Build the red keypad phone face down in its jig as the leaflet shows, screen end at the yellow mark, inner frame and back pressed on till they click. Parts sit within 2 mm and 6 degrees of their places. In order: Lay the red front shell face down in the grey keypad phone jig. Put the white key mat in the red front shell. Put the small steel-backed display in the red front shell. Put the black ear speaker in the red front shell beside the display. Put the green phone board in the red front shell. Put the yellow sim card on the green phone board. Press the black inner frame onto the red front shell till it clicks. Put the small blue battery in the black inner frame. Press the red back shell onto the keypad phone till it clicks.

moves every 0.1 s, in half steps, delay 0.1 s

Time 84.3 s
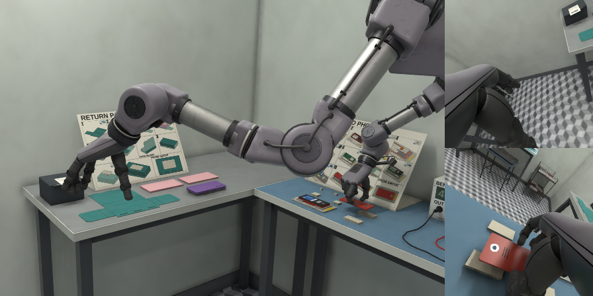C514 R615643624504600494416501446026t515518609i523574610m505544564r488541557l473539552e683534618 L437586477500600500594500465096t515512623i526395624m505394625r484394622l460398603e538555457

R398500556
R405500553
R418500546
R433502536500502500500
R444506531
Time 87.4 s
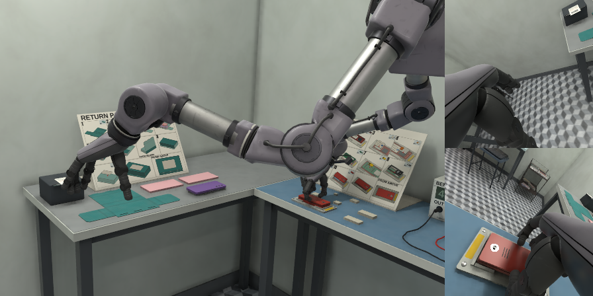C514 R584647640502600493415498448026t515518609i523574610m505545563r488542556l472540551e656554619 L437585477500600500594500465096t515512623i526395624m505394625r484394622l460398603e538555457

R500508500
hold
R500504500
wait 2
R500502500t501504499i499495498
R500500500t500501500i500499500
Rt500499500i500501500
hold
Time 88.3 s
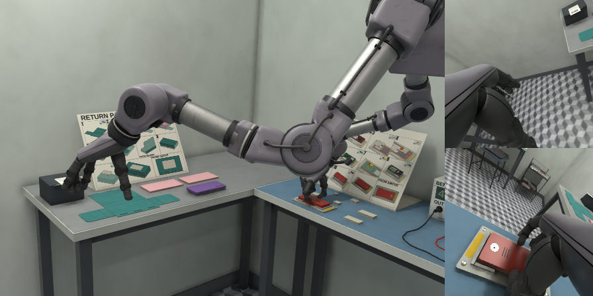C514 R584648640502600494415499448027t515518609i523574610m505545563r488543556l472540551e655554619 L437586477500600500594500465096t515512623i526395624m505394625r484394622l460398603e538555457

Rt500498500i500502500
Rt500498500i500502500m500499502r500499502l500499502
R500498500t500499500i500501500m500499506r500499505l500499504
R500484500t500497502i500504502m500498507r500499505l501498505
R500464500t500494507i500507507m500500506r500499505l500499505
R500442502i500506507m500500505r500499505l500499504
R498426498502500500500r500499504
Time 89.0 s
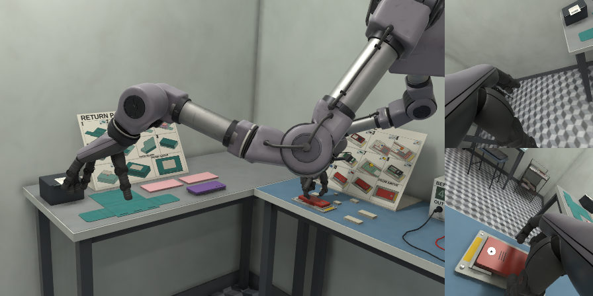C514 R584643640502600494415499448036t515512613i524582615m505543571r489541562l473538557e658553620 L437585477500600500594500465096t515512623i526395624m505394625r484394622l460398603e538555457

R487420488504500502500t500498502m500500502
R477420477506500503500l500500501
R473428474508500503500m500500501
R478440479506500503500
R487454488504500502500
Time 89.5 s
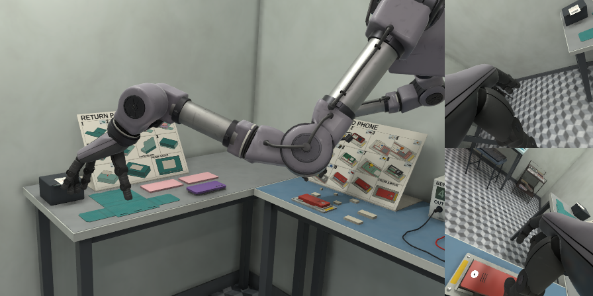C514 R580624636501600499415500448039t515509616i524583618m505543574r489541565l473538559e667542626 L437585477500600500594500465096t515512623i526395624m505394625r484394622l460398603e538555457

R493468495
R496484498
R498494500
hold
hold
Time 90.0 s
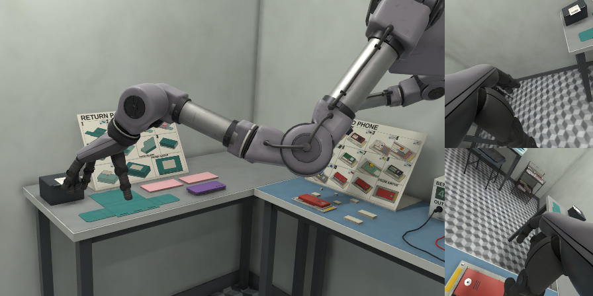C514 R578618635500600500415500448039t515509616i524583618m505543574r489541565l473538559e669538630 L437585477500600500594500465096t515512623i526395624m505394625r484394622l460398603e538555457

hold
hold
hold
hold
hold
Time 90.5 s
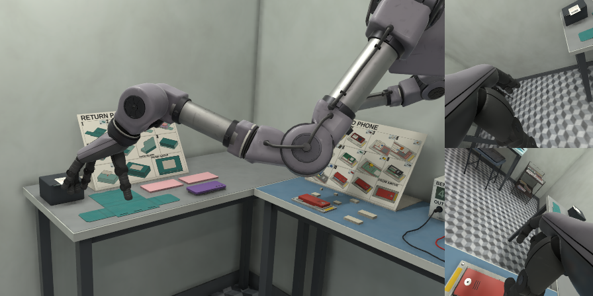C514 R578618635500600500415500448039t515509616i524583618m505543574r489541565l473538559e669538630 L437585477500600500594500465096t515512623i526395624m505394625r484394622l460398603e538555457

hold
hold
hold
hold
hold
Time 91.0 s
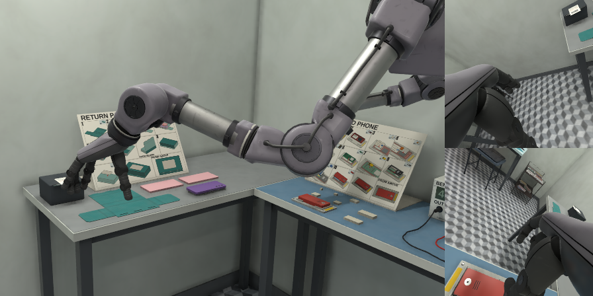C514 R578618635500600500415500448039t515509616i524583618m505543574r489541565l473538559e669538630 L437585477500600500594500465096t515512623i526395624m505394625r484394622l460398603e538555457

done
